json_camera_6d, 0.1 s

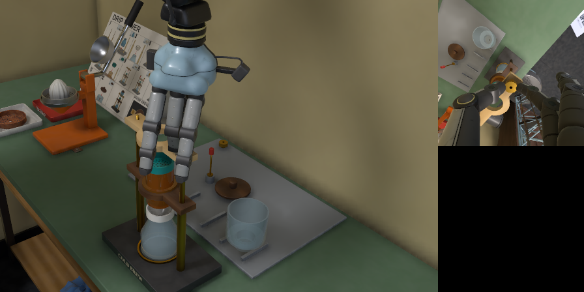R -62 -14 869, -6 85 52, -26 49 -84, 20, tips 0 -23 175, 30 98 175, 0 21 178, -30 98 175. Base. Camera 771, 6 -86 -51
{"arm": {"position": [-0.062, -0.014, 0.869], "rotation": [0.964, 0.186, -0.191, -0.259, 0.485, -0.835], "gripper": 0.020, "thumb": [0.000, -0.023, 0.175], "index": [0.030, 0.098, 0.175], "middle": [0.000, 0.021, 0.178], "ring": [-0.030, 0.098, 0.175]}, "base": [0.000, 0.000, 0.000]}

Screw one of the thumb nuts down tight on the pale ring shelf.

{"arm": {"position": [-0.062, -0.012, 0.869], "rotation": [0.759, 0.373, -0.534, -0.648, 0.355, -0.674], "gripper": 0.006, "thumb": [0.000, -0.016, 0.173], "index": [0.030, 0.098, 0.175], "middle": [0.000, 0.009, 0.173], "ring": [-0.030, 0.098, 0.176]}, "base": [0.000, 0.000, 0.000]}
